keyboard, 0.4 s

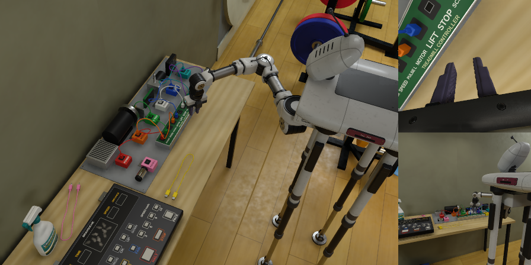R 36 1461 1430, -4 100 7, 88 0 47, 26. Base. Camera 2415, 3 75 66, 100 -4 0

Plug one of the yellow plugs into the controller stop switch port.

> a25 f1 s92 k15 e15 l5
